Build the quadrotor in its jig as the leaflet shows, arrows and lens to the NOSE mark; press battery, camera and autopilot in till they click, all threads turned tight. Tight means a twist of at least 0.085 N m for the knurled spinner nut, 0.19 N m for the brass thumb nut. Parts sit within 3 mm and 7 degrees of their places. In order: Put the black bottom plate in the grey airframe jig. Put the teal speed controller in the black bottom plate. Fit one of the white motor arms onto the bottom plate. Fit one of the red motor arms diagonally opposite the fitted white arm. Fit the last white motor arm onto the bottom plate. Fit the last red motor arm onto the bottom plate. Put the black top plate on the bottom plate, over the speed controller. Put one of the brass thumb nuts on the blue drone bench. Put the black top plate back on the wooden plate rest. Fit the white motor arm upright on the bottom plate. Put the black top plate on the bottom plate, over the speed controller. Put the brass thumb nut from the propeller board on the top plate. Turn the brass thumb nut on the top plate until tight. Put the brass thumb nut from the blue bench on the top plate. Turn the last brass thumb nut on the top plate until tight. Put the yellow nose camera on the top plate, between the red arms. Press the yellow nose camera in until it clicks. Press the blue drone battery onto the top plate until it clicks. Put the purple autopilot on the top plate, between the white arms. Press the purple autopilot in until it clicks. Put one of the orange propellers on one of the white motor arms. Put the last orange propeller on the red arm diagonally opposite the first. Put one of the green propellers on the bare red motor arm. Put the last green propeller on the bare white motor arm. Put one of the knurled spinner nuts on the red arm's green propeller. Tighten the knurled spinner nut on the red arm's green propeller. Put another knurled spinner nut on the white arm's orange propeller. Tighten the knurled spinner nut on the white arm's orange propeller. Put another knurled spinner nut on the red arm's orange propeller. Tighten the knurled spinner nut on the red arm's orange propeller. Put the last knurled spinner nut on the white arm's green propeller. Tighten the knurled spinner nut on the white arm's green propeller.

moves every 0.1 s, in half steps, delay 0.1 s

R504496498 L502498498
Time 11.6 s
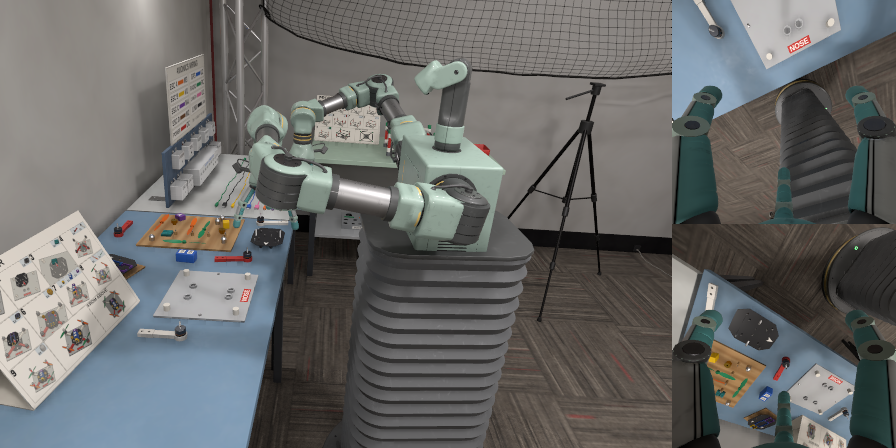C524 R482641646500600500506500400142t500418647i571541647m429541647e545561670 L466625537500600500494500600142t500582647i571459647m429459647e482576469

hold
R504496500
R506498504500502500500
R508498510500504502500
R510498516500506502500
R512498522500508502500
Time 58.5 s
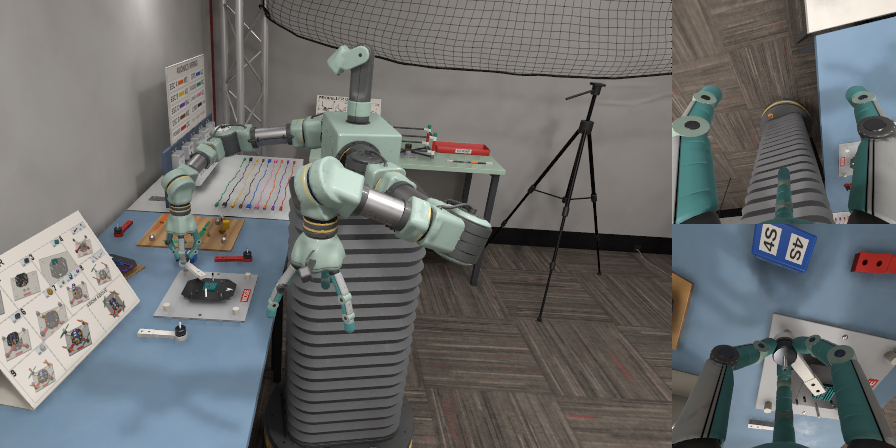C524 R397683585500600501595500469022t500482646i517510647m484510647e420606649 L500625440500600500405500470142t500582647i571459647m429459647e565590452

hold
hold
R502496504
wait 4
R502500502
R502504502
R502508502
R502512502
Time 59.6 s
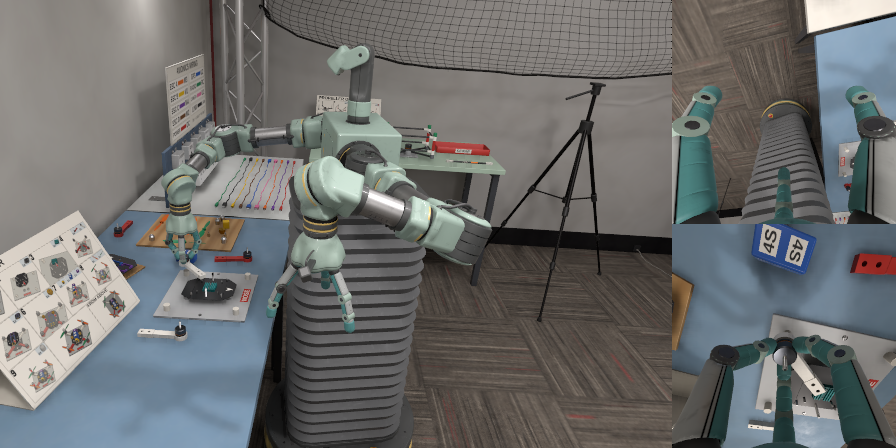C524 R397683585500600501595500469022t500482646i517510647m484510647e420606649 L500625440500600500405500470142t500582647i571459647m429459647e565590452

R502512502
R502512502
R502510502
R502510502
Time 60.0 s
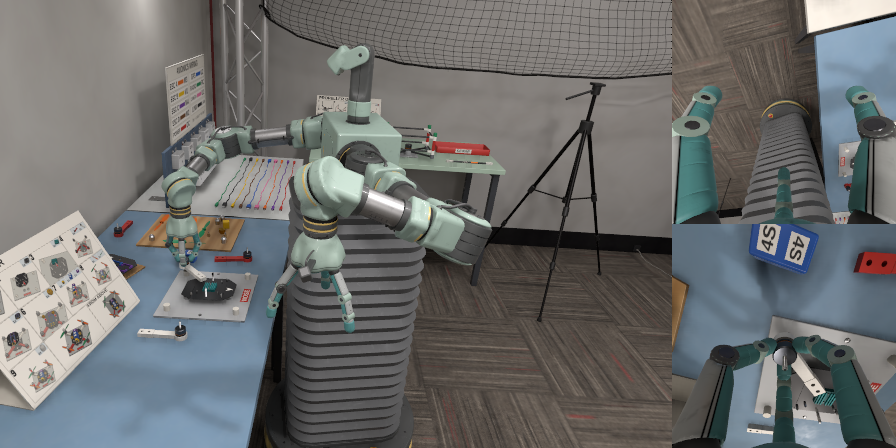C524 R397686585500600501595500469022t500482646i517510647m484510647e420608649 L500625440500600500405500470142t500582647i571459647m429459647e565590452

R502510502
R502510502
hold
R502504502
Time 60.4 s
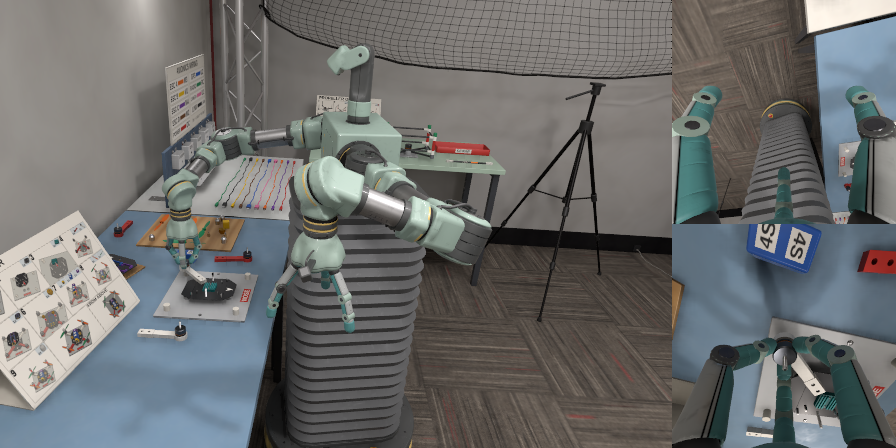C524 R397687585500600501595500469022t500482646i517510647m484510647e421609648 L500625440500600500405500470142t500582647i571459647m429459647e565590452

R502500502
Ri478489488m522490488
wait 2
R502498502500502500500
R504498504
hold
R504500504500502500500t500511494i483492491m517492491
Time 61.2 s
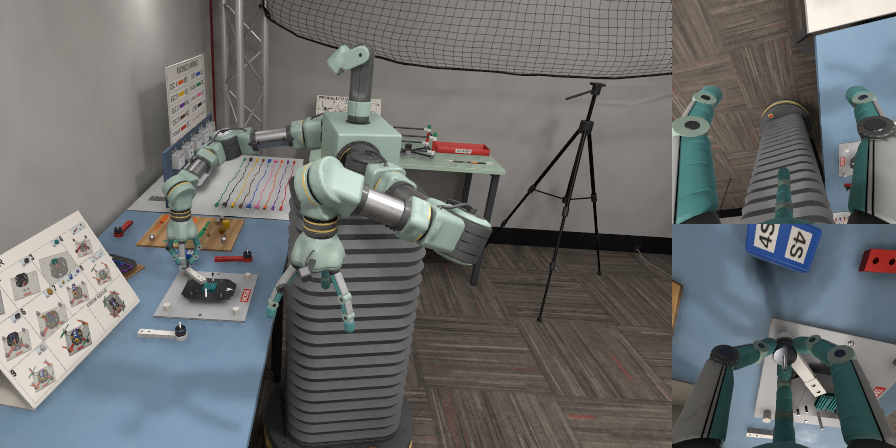C524 R397688585500600500595500468022t500482646i517510647m484510647e421609648 L500625440500600500405500470142t500582647i571459647m429459647e565590452

R502498502t500504499i494497498m506497498
Rt500499500i501500500m499500500
Rt500498500i502501500m498501500
R502496502t500497500i502502500m497502500
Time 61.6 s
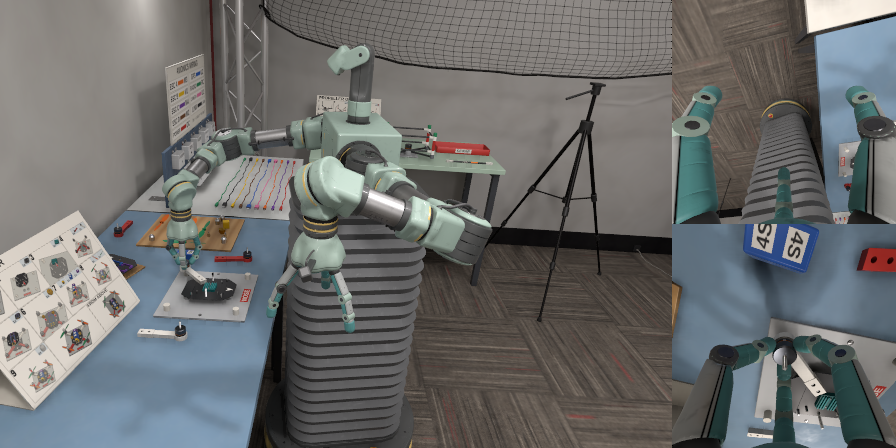C524 R397687585500600500595500468026t500480647i519511647m482510647e421609648 L500625440500600500405500470142t500582647i571459647m429459647e565590452

R502484502t500496500i503502500m497502500
R502470504500498500500t500494500i505503500m494504500
R506454506500492500500i504502500m495503500
R512446510500482500500m497501500
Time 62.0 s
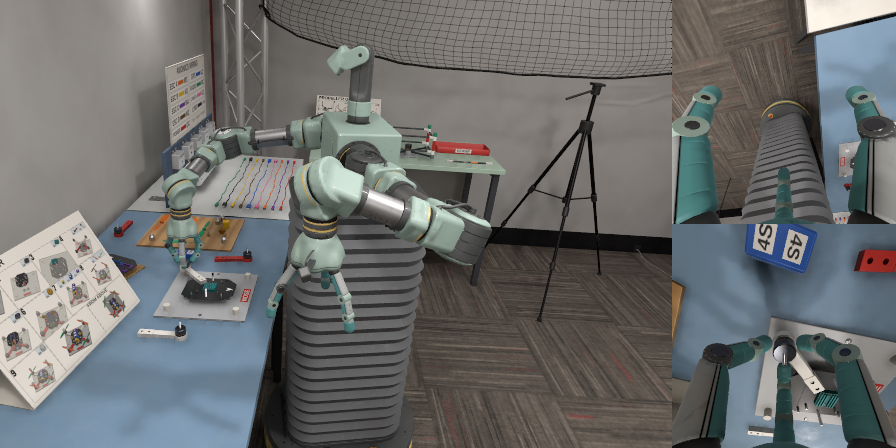C524 R397685585500600501595500468035t500475647i522513647m478513647e420608649 L500625440500600500405500470142t500582647i571459647m429459647e565590452

R526444518500458500500
R540450528500432500500
R554458541500404500500
R563468549500386500500
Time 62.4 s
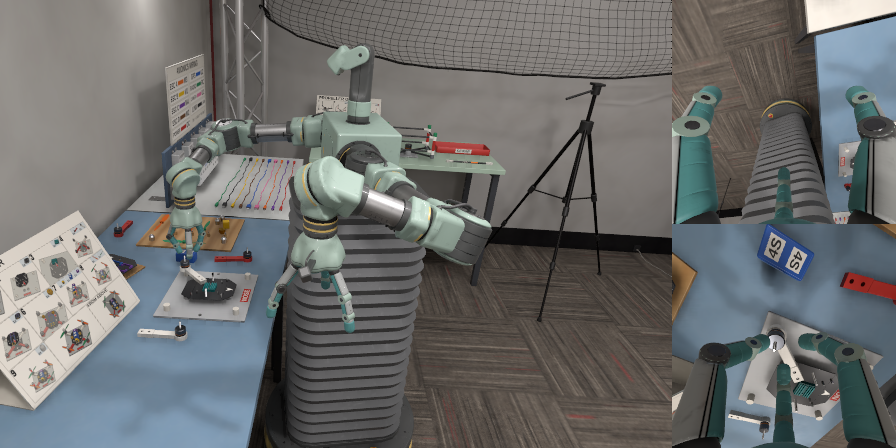C524 R401677588500600501600500498039t500473647i524514647m476513647e420600654 L500625440500600500405500470142t500582647i571459647m429459647e565590452

R571476553500376498500
R573482555500372498500
R573486555500370498500
R573490555500370498500
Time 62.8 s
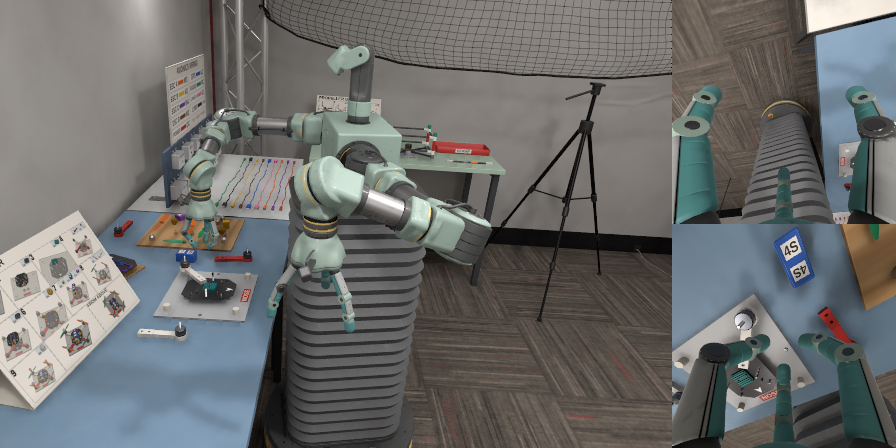C524 R412674596499600501580500561039t500473647i524514647m476513647e421593663 L500625440500600500405500470142t500582647i571459647m429459647e565590452

R573492553500368498500
R573496555500368498500
R573500555500368498500
R573504555500370498500
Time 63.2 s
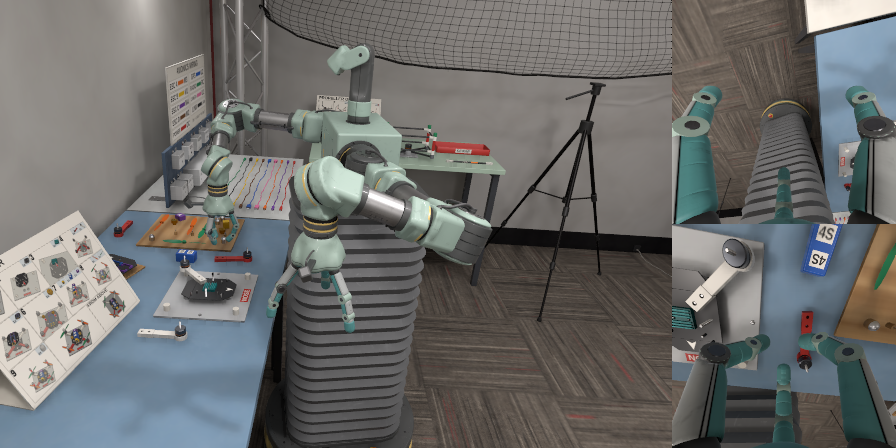C524 R422673603500600500530500596039t500473647i524514647m476513647e422589668 L500625440500600500405500470142t500582647i571459647m429459647e565590452

R573510555500370498500
R571514553500372500500e510472520
R567520551500380500500e508478514
R559526545500392500500e504484506
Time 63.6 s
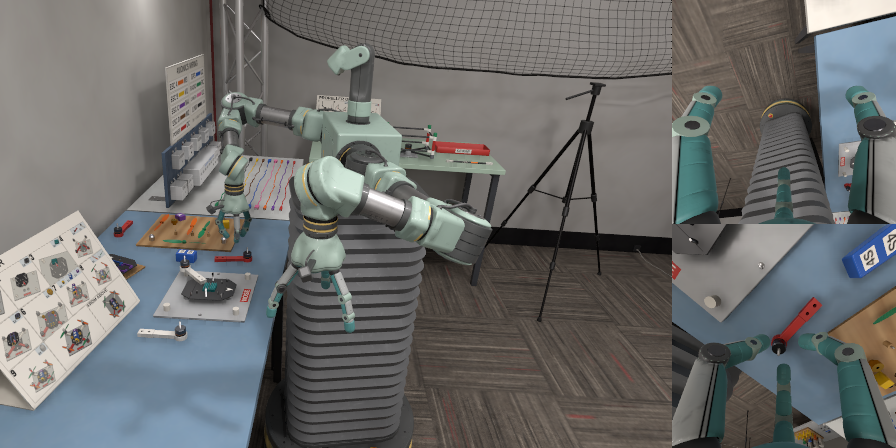C524 R434675612499600500454500589039t500473647i524514647m476513647e424584674 L500625440500600500405500470142t500582647i571459647m429459647e565591452

R546532535500418498500
R532538522500446498500
R518532512500472498500
R510522506500488500500
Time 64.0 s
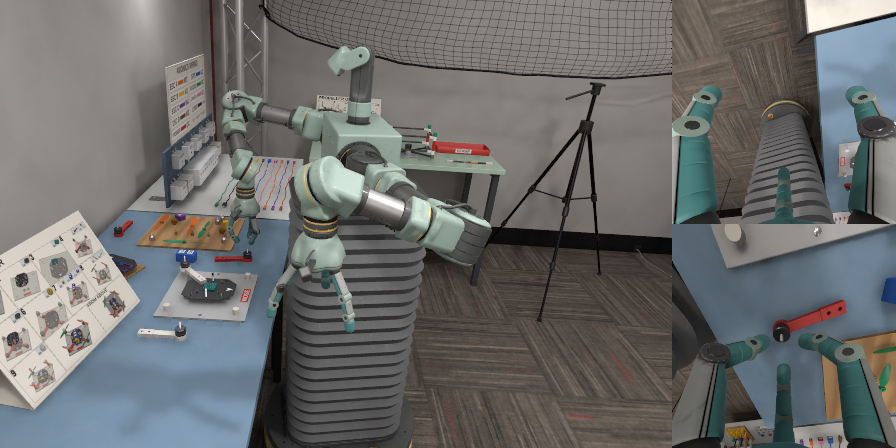C524 R440680616500600500426500567039t500473647i524514647m476513647e425583674 L500625440500600500405500470142t500582647i571459647m429459647e565590452

R504510504
hold
hold
hold
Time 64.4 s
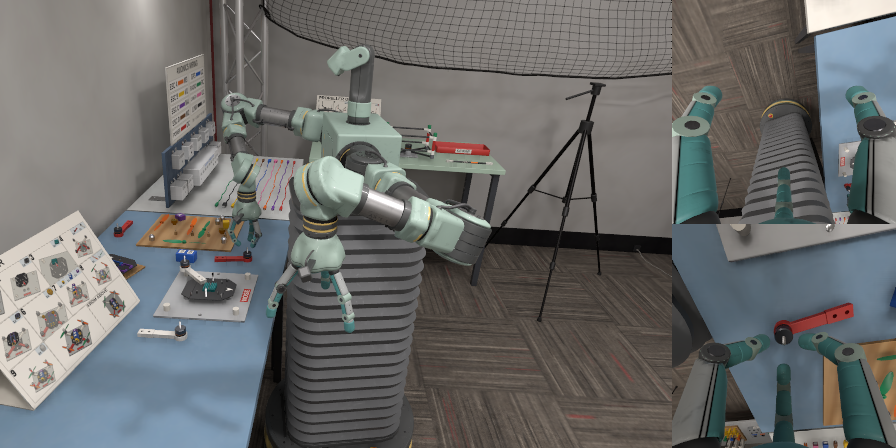C524 R440682617500600500424500564039t500473647i524514647m476513647e424586674 L500625440500600500405500470142t500582647i571459647m429459647e565590452

R502518502
R502540502e496544502
R502560502e500568506
R500564502498500500500
R500550502
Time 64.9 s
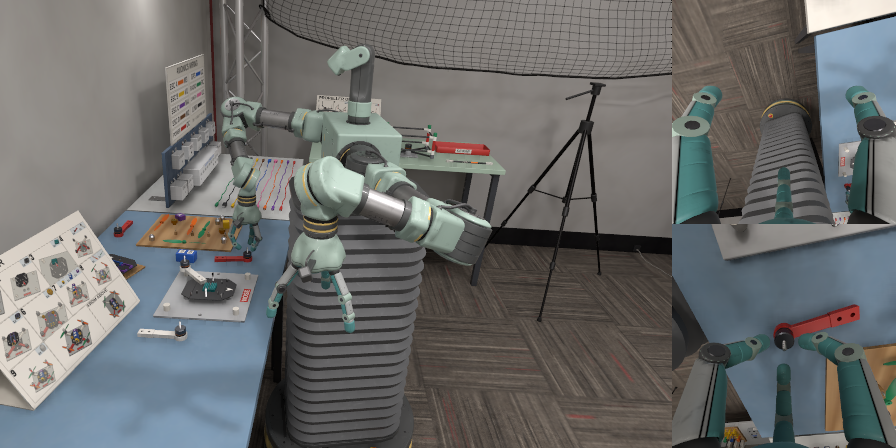C524 R440688617500600500424500565039t500473647i524514647m476513647e424593674 L500625440500600500405500470142t500582647i571459647m429459647e565590452

R502530502
R502512502
hold
Ri499500500
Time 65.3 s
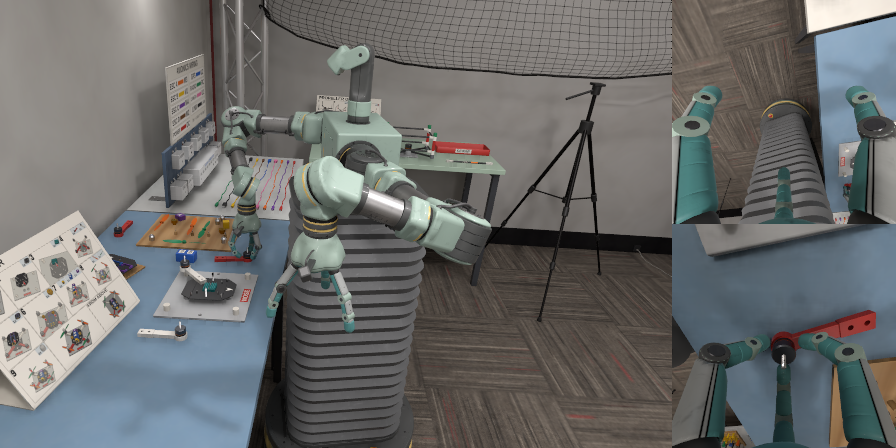C524 R440694617500600500424500565039t500473647i524514647m476513647e424597674 L500625440500600500405500470142t500582647i571459647m429459647e565590452

Rt500504500i495497500m504498500
Rt500505500m505497500
R502500502t500505500i495497500m505497500
Rt500505500i495497500m505497500
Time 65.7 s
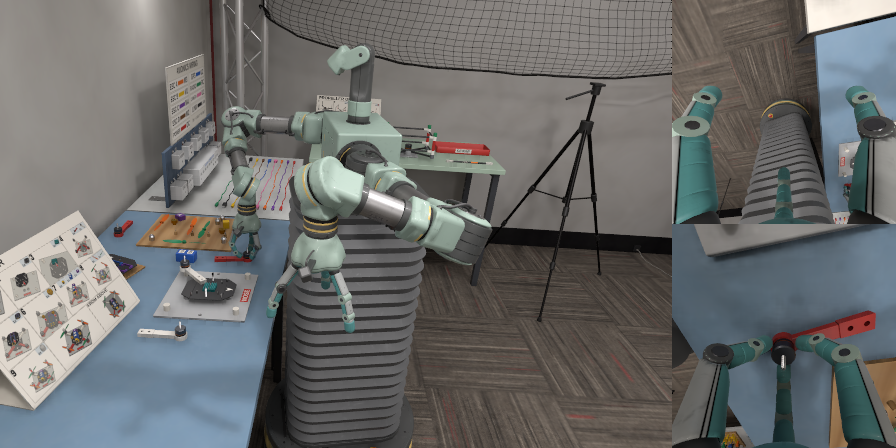C524 R440694617500600500424500565029t500478647i520511647m480511647e424597674 L500625440500600500405500470142t500582647i571459647m429459647e565590452

Rt500505500i495497500m505497500
Rt500499500i495497500m505497500
Rt500503499i496497498m505497498
Rt500510496i488493494m513493493
Rt500517492i482490489m520490488
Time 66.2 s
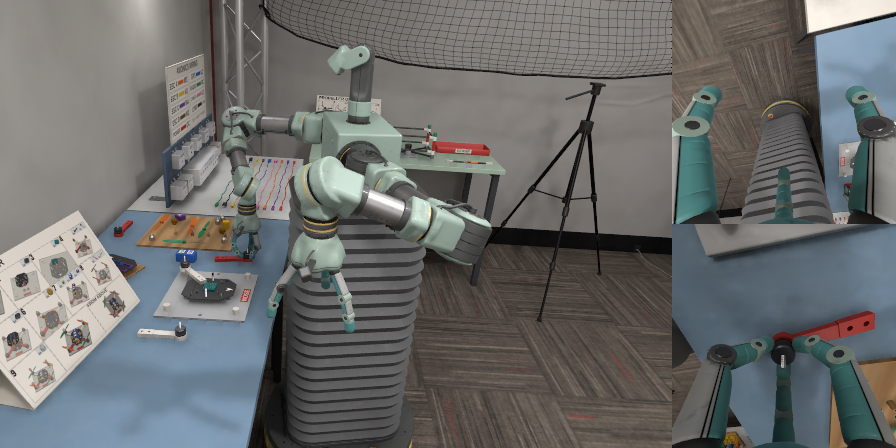C524 R440694617500600500424500565024t500479647i517509647m483509648e424597674 L500625440500600500405500470142t500582647i571459647m429459647e565590452

Rt500518491i480489488m521489487
hold
Rt500516492
Rm520488487
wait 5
R502500500
hold
hold
hold
R500486502
R498472502500504500500
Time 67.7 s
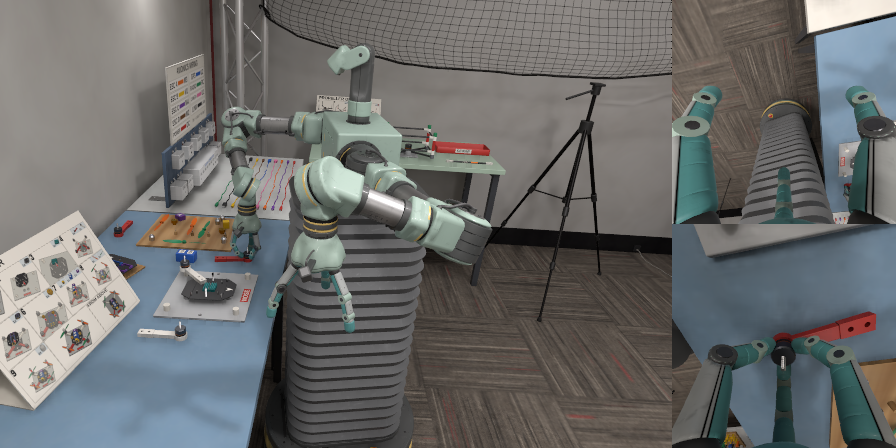C524 R440694617500600500424500565022t500481646i516509646m484509647e424597674 L500625440500600500405500470142t500582647i571459647m429459647e565590452

R488458502500518500500
R474450502500538500500m520487488
R452444501500570500500
R432438501500596500500
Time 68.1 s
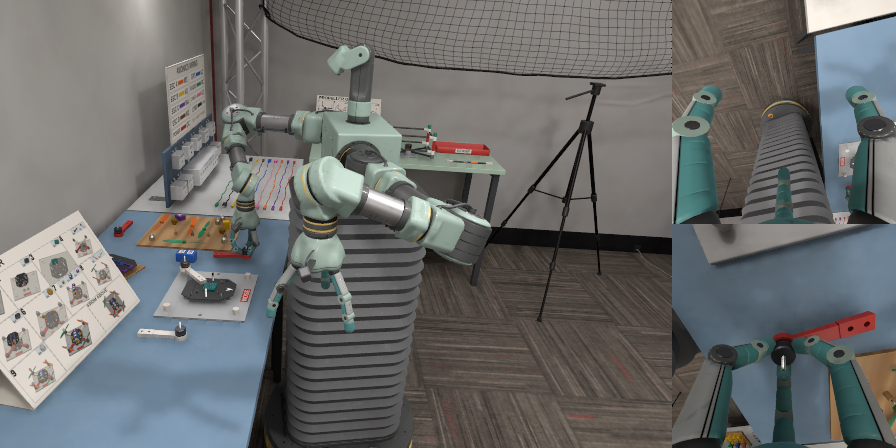C524 R439689616500600500428500570022t500481646i516509646m484509646e425594675 L500625440500600500405500470142t500582647i571459647m429459647e565590452

R418432499500614500500
R414430499500620500500
R426430499500606500500
R442436499500584500500
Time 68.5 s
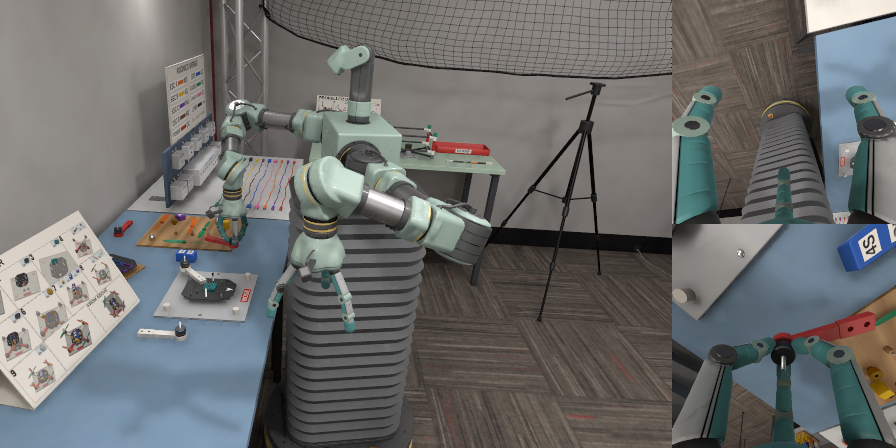C524 R426678616500600500483500599022t500481646i516509646m484509646e427591681 L500625440500600500405500470142t500582647i571459647m429459647e565590452

R466452500500552500500
R482468500
hold
hold
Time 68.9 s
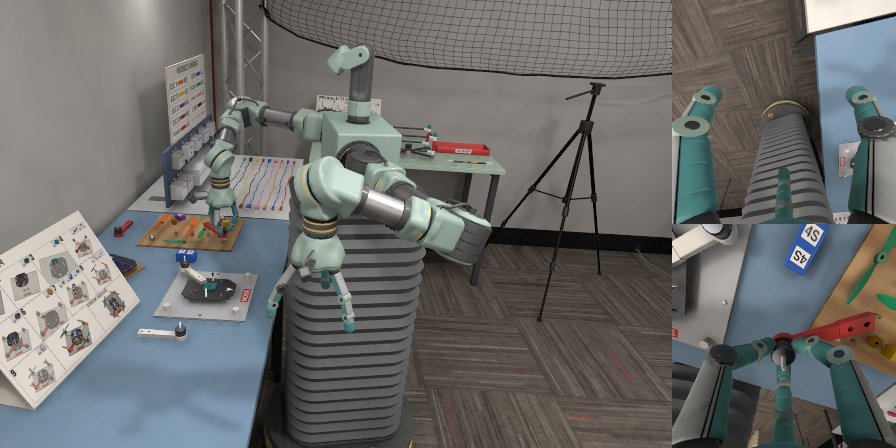C524 R420672616500600500512500599022t500481646i516509646m484509646e427589682 L500625440500600500405500470142t500582647i571459647m429459647e565590452

hold
hold
B500500502
B498498508
B496496518
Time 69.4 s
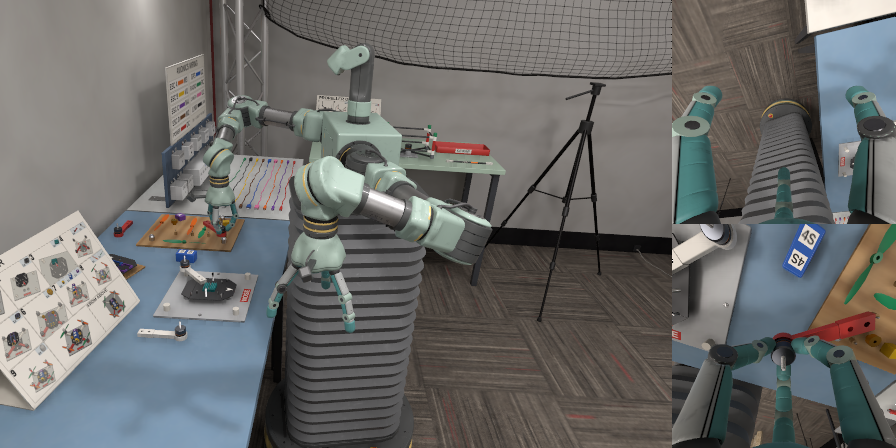C524 R419671615500600500513500599022t500481646i516509646m484509646e427588682 L500625440500600500405500470142t500582647i571459647m429459647e565590452

B494493529
Ri482488489m519487488 B493491538
B491489547
R502498504 B489488556
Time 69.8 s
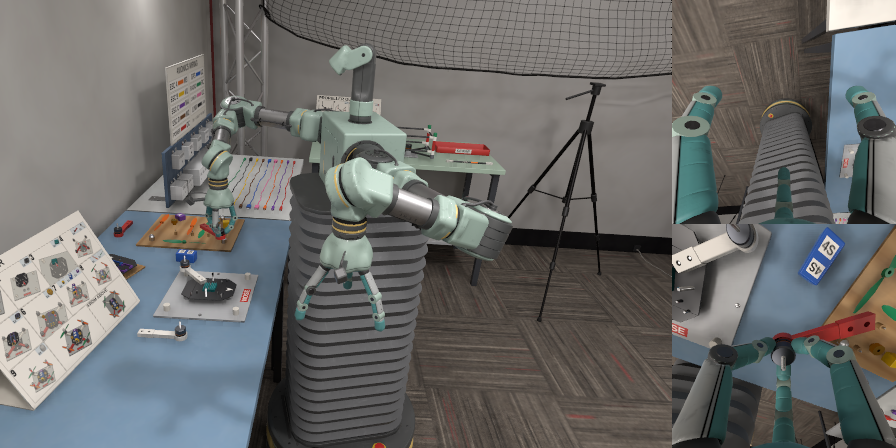C524 R420671609500600500504500600022t500481646i516509646m483509646e423588677 L515625441500600500408500462142t500582647i571459647m429459647e576590458

B487486564
B486484570
B485482576
B485481581
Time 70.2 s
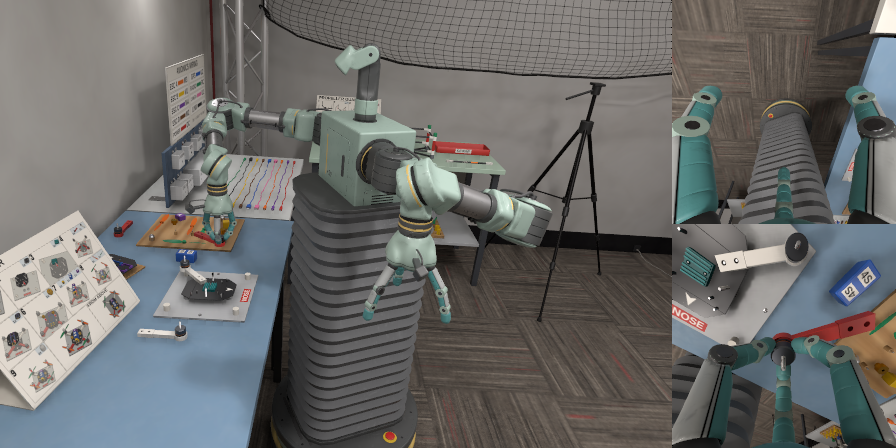C524 R423671594500600500484500599022t500480646i516509646m483509646e411588660 L551625449500600500417500444142t500582647i571459647m429459647e609590480

B484480585
B484479588
B483479589
B483479589
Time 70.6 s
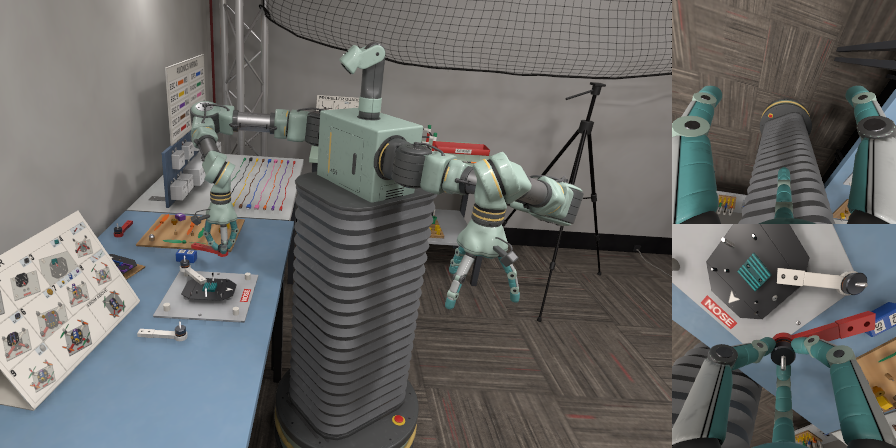C524 R429671578500600500460500592022t500480646i516509646m483509646e403588639 L588625468500600500433500425142t500582647i571459647m429459647e638590512

B483480588
B484480586
B484481582
B485482577
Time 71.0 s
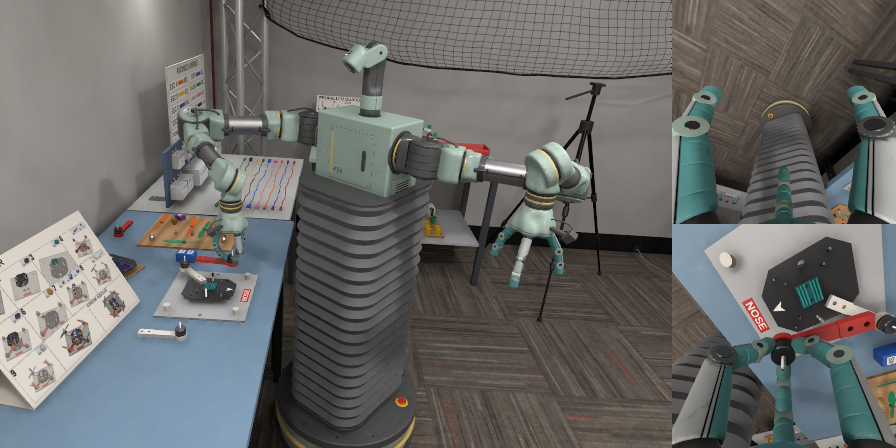C524 R440671564500600500440500580022t500480646i516509646m483509646e400588617 L621625495500600500453500412142t500582647i571459647m429459647e658590549

B486483572
B488484565
B489486558
B490489549
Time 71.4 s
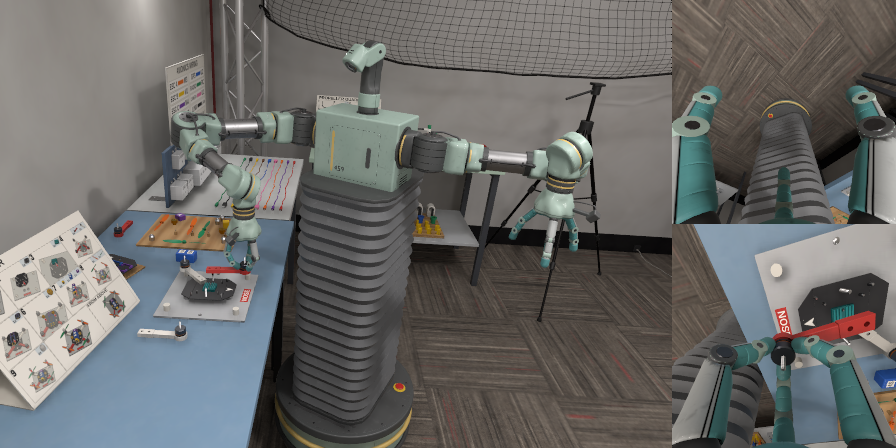C524 R450671556500600500426500567022t500480646i516509646m483509646e401588600 L641625521500600500470500405142t500582647i571459647m429459647e667590581

B492491541
B494493531
Rm519486488 B496495521
B498498510
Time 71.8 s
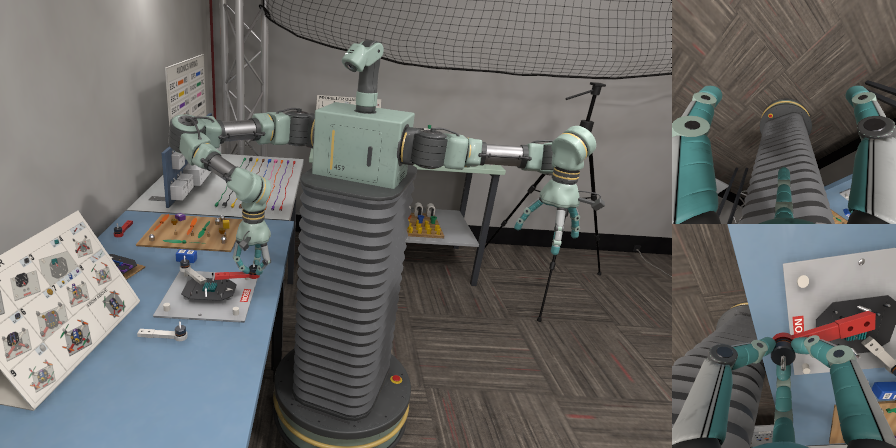C524 R456671552500600500420500561022t500480646i516509646m483509646e402588592 L649625534500600500479500402142t500582647i571459647m429459647e670590595

hold
hold
hold
hold
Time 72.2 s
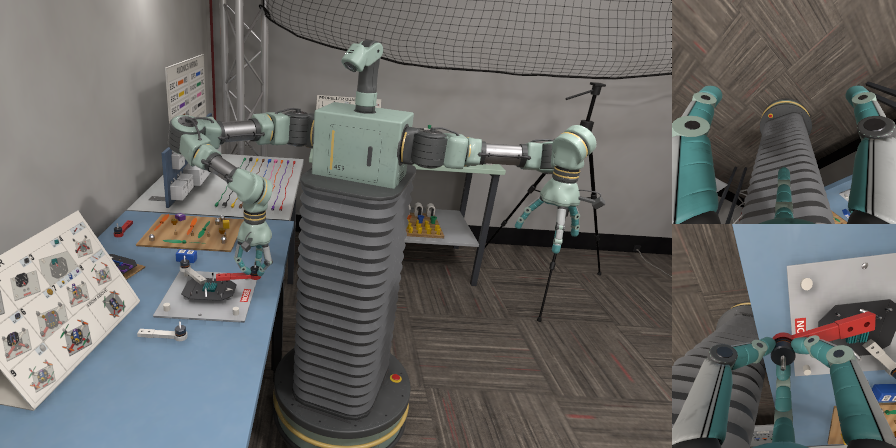C524 R456671551500600500420500560022t500480646i516509646m483509646e403588591 L649625535500600500480500402142t500582647i571459647m429459647e670590598

hold
R494504496500512500500
R490512486500528500500
R480520470500554500500
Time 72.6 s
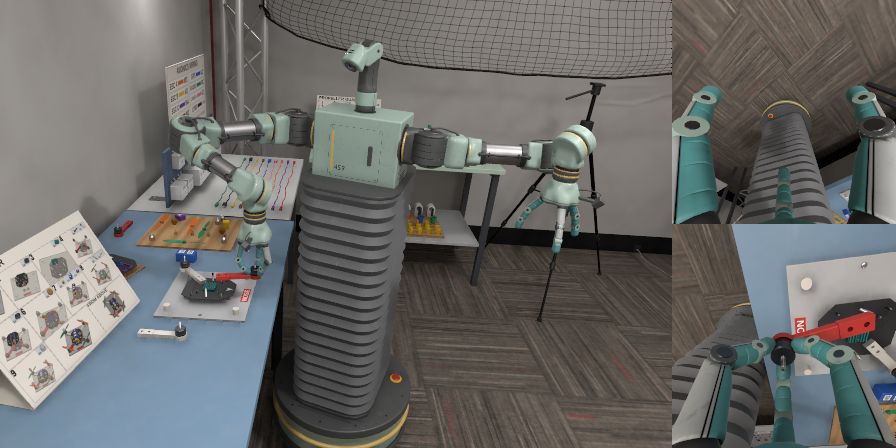C524 R456672551500600500423500563022t500480646i516509646m483509646e403589591 L649625536500600500480500402142t500582647i571459647m429459647e670590598

R473524456500578500500
R465524446498598500500
R461524438498610500500
R463524440498608500500
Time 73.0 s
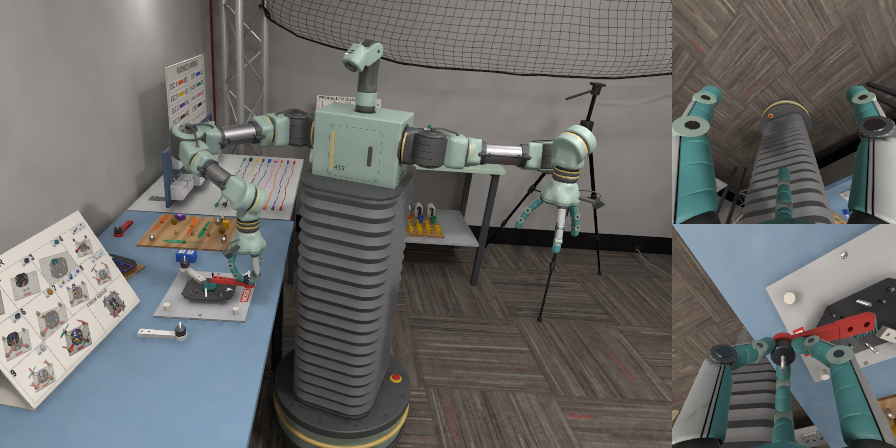C524 R451676543500600500459500591022t500480646i516509646m483509646e403595590 L649625535500600500480500402142t500582647i571459647m429459647e670590598

R467526448500598500500
R476530462500572500500
R482530476500548502500
R490524488498526502500
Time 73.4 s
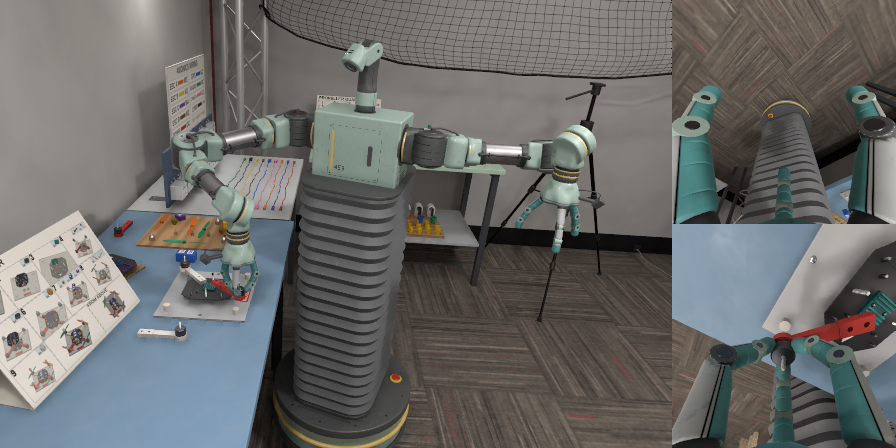C524 R447680535500600500503500600022t500480646i516509646m483509646e405600588 L649625535500600500480500402142t500582647i571459647m429459647e670590598

R496516496
R498508500
hold
hold
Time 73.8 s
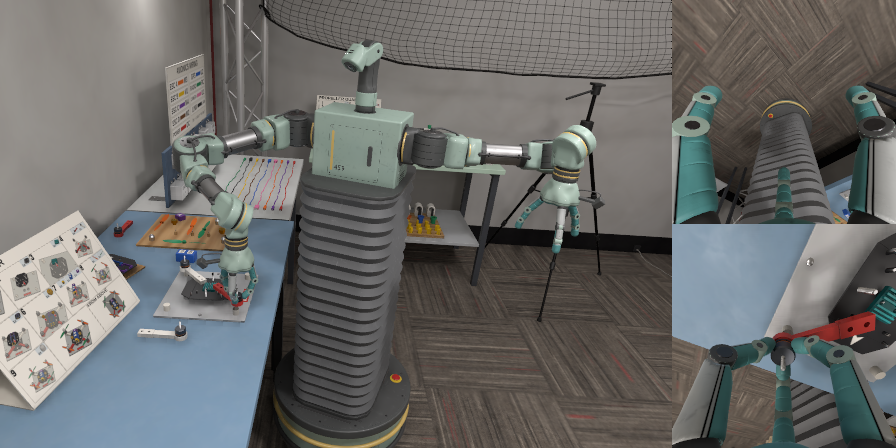C524 R446683534500600500508501600022t500480646i516509646m483509646e405602588 L649625535500600500480500402142t500582647i571459647m429459647e670590598

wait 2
R500500504500498500500
R500504504
R500508504500496500500
R500512502
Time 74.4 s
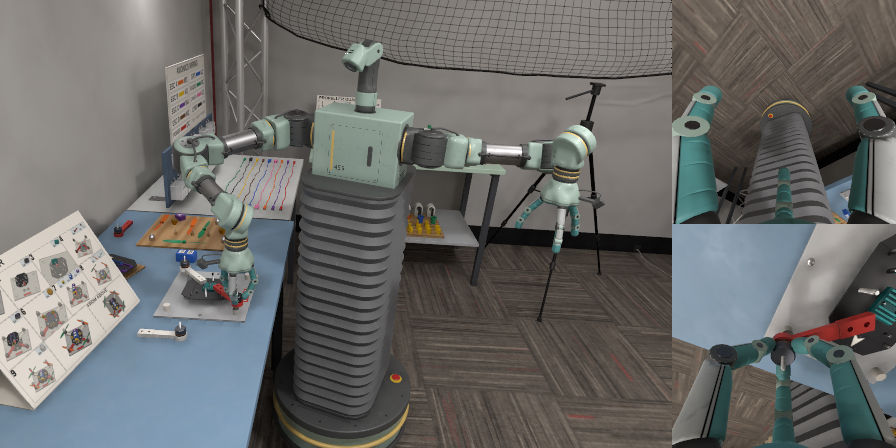C524 R446684534500600499507501600022t500480646i516509646m483509646e406602588 L649625535500600500480500402142t500582647i571459647m429459647e670590598

R500512502
R500512502
R498512502
R498512502
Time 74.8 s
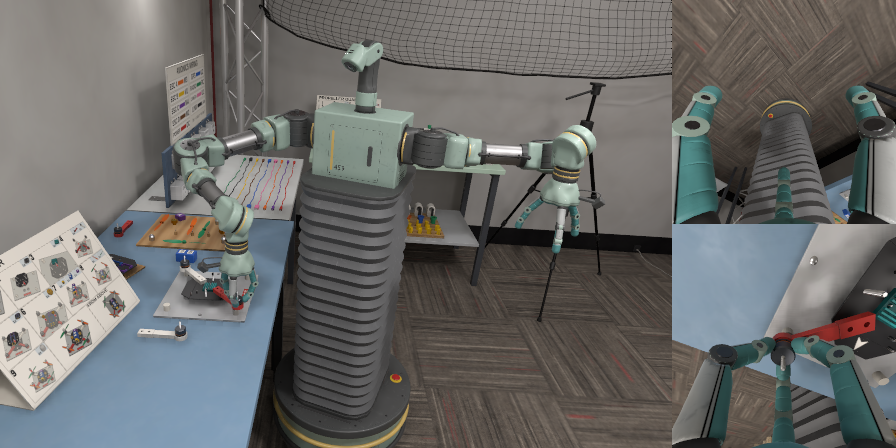C524 R446686534500600500506500600022t500480646i516509646m483509646e406604588 L649625535500600500480500402142t500582647i571459647m429459647e670590598

R498512502
R500510504
R500506504i483487489
hold
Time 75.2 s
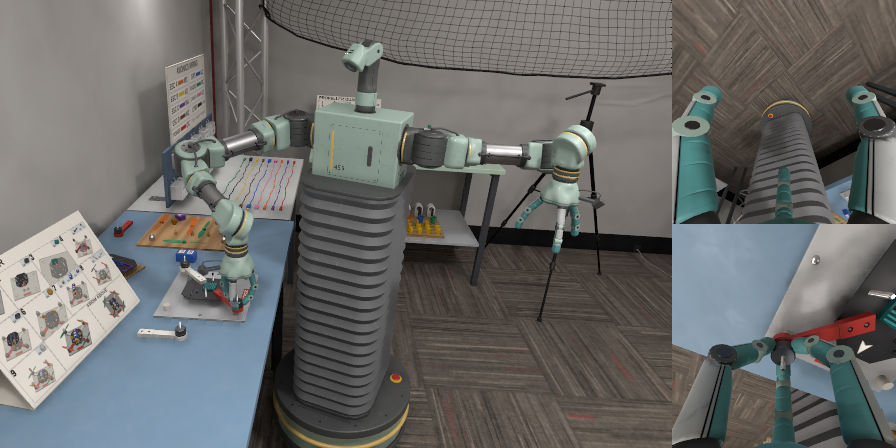C524 R446688534499600499507501600022t500480646i516509646m483509646e406605588 L649625535500600500480500402142t500582647i571459647m429459647e670590598

hold
R498502502500502498500
R496502500500504498500
hold
R496502500500504500500t500513495i487491493m514489492
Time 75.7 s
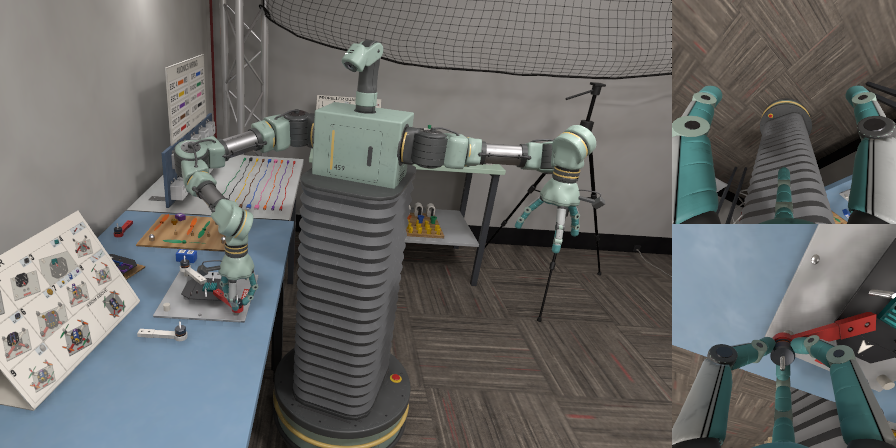C524 R446688534500600499508501600022t500480646i516509646m483508646e406605588 L649625535500600500480500402142t500582647i571459647m429459647e670590598

R498500502t500504498i495497498m505496498
R498498502t500499500i501500500m499500500
Rt500498500i502501500m498501500
R498496502t500497500i503501500m498501500
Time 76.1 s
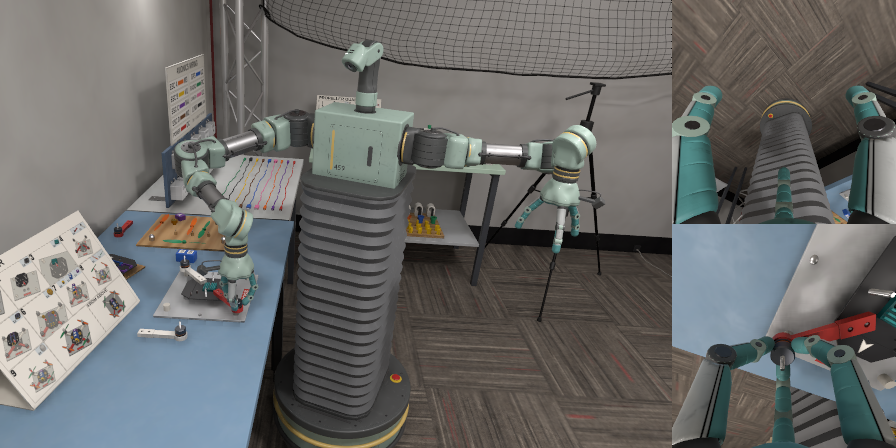C524 R446688534500600500509500600025t500478647i517509646m482509647e406605588 L649625535500600500480500402142t500582647i571459647m429459647e670590598

R498486502t500496500i504502500m497502500
R498472502t500495500i507504501m495504500
R496454500500498500500t500497500m496503500
R490442496500492500500i503502500
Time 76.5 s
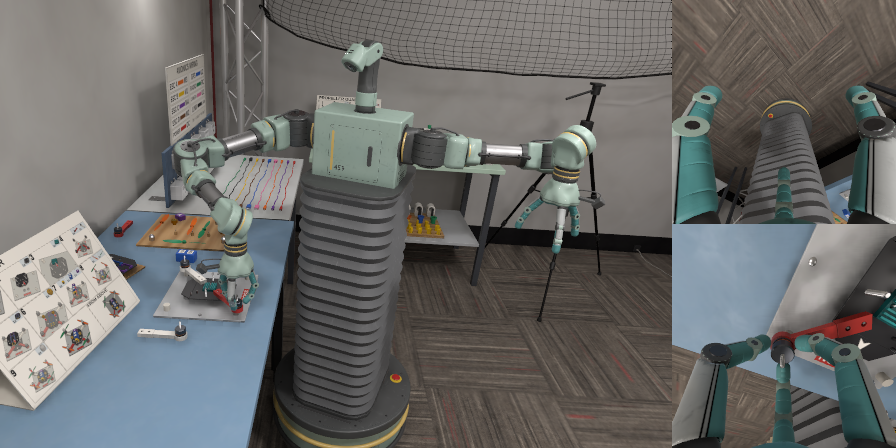C524 R446685534500600500509500600037t500473647i523513647m477513647e406603588 L649625535500600500480500402142t500582647i571459647m429459647e670590598

R472438482500480500500
R452442465500466500500
R425452443500450500500
R403464427502436500500
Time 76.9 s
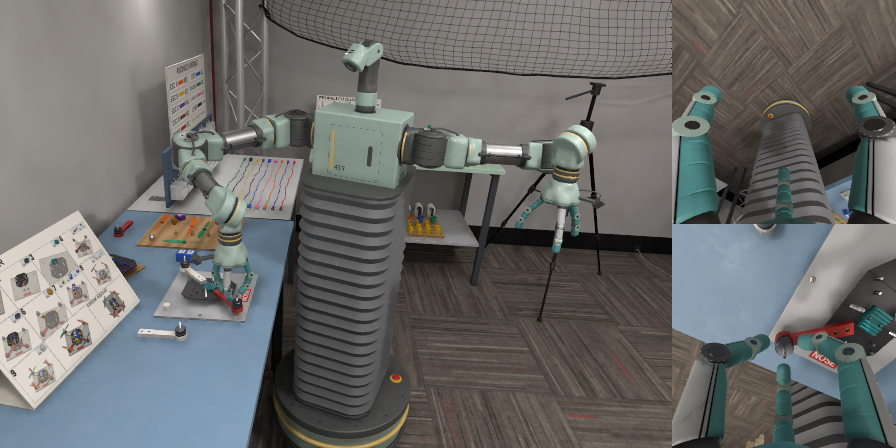C524 R442677531500600500498500600038t500473647i523513646m476513647e405599588 L649625535500600500480500402142t500582647i571459647m429459647e670590598

R389482415502426500500
R385496411500422500500
R393514419500426498500
R407526431498434500500
